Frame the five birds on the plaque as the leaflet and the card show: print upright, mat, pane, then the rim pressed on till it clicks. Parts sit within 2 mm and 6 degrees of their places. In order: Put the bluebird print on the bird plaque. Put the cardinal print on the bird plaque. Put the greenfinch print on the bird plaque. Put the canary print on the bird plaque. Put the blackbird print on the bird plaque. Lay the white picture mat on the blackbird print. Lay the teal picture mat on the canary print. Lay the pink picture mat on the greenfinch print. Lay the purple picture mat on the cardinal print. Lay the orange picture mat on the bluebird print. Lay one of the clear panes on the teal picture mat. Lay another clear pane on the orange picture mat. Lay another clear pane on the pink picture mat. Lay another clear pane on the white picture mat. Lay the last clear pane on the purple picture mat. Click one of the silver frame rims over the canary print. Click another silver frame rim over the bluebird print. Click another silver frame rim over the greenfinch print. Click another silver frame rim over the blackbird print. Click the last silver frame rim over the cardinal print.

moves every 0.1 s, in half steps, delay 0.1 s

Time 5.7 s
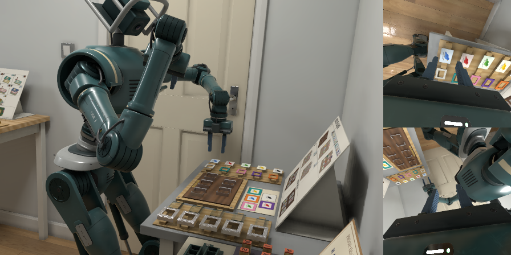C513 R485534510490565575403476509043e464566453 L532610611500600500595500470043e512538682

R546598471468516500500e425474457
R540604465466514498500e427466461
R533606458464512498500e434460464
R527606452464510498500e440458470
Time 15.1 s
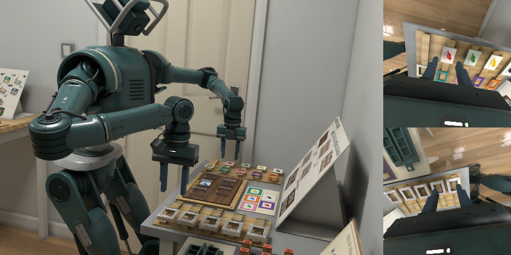C513 R496599475500600500404500530043e431556439 L545614605499600500595500470043e520541674

hold
hold
L500510500
L500518498
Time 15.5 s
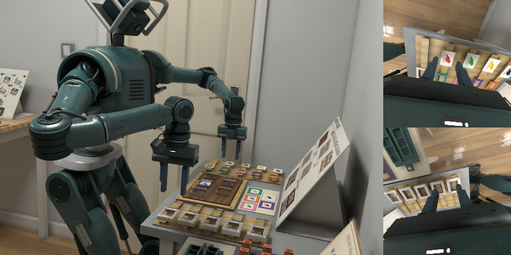C513 R496599475500600500404500530043e431556439 L546614606499600500595500470043e520541674

L500522498502500502500
L500520500
L500518500
L500514500
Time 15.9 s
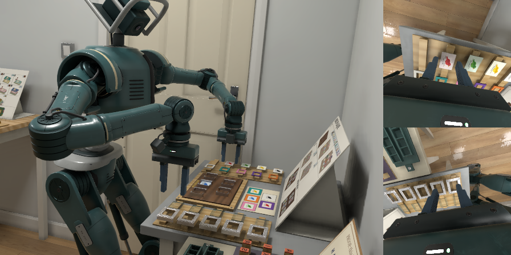C513 R496599475500600500404500530043e431556439 L546618606499600501595502470043e520543673

L500508500
L500504500
hold
L500500500500500500485
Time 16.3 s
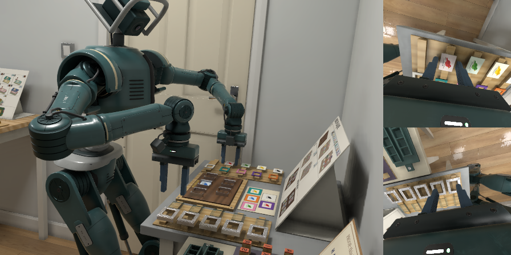C513 R496599475500600500404500530043e431556439 L546620606499600501595502470043e521543673

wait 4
L500500500500500500494
hold
hold
L500486500
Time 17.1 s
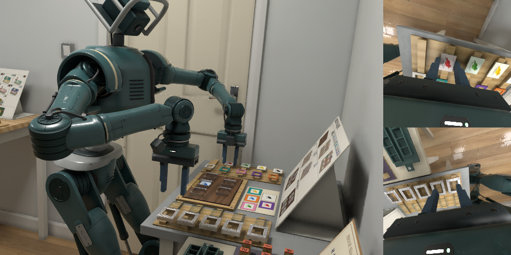C513 R496599475500600500404500530043e431556439 L546620606499600501595502470033e521543673

L500470496
L497468482
L493476460e521492477
L489484431500500500500e539492449
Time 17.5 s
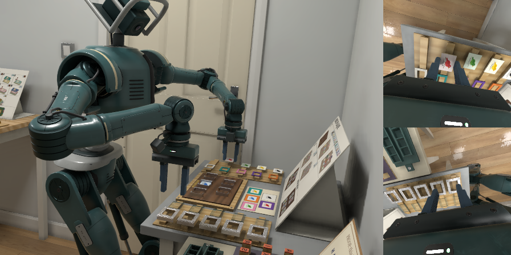C513 R496599475500600500404500530043e431556439 L545615604499600501595501470033e521542673

L486490407e548500431
L485494397
L483498395
L483500397
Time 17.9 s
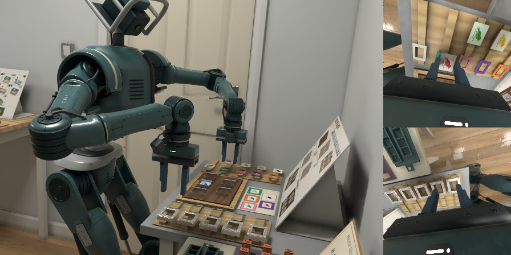C513 R496599475500600500404500530043e431556439 L543613587499600501595502470033e530542659

L483500397498500498500
L483500397
L483500397
L483502397
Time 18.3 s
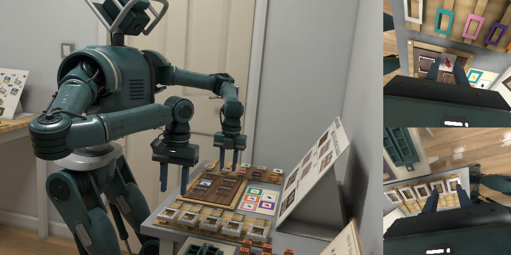C513 R496599475500600500404500530043e431556439 L539613565499600501595501470033e537545639

L483504397
L483506397498500500500
L484508403
L487512423
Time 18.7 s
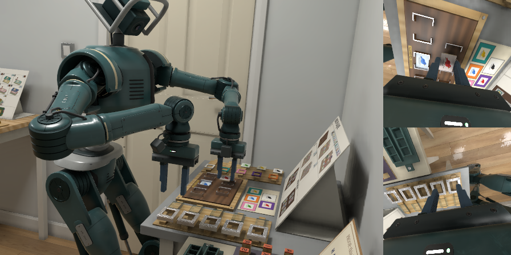C513 R496599475500600500404500530043e431556439 L536614543499600501595501470033e538547617

L492512446
L496508474
L499502492
hold
